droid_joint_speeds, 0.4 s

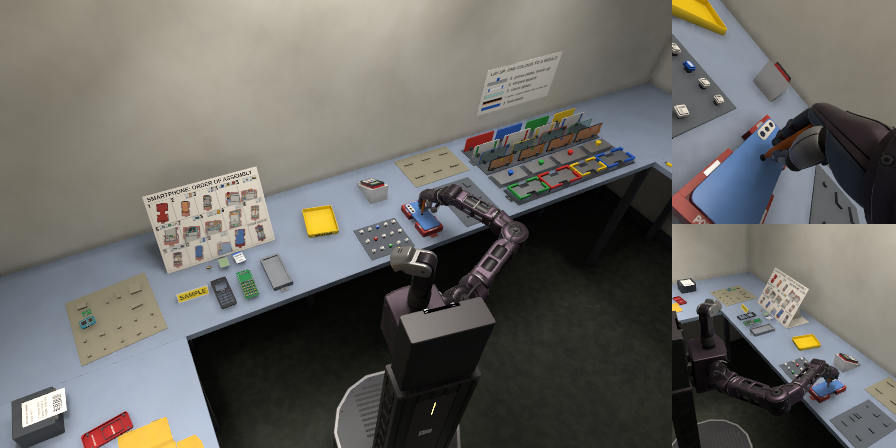R joints 118 62 -112 97 88 -47 17, 575 -264 894, 17 1 -99, 93 33 16, 2, tips 12 30 104, 20 46 106, 5 44 105, -8 35 48, -18 35 43. Torso joints 461. Base. Camera -716 481 2276, 67 -20 -72, -27 -96 1

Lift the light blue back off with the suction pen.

[0.04, -0.01, 0.03, -0.02, 0.04, -0.06, -0.03, 1.00, -0.001, -0.002, 0.001, 0.002, 0.002, 0.002, 0.001, -0.001, 0.000, -0.001, 0.003, -0.003, 0.000, 0.000, 0.000, 0.000, 0.000, 0.000, 0.000]
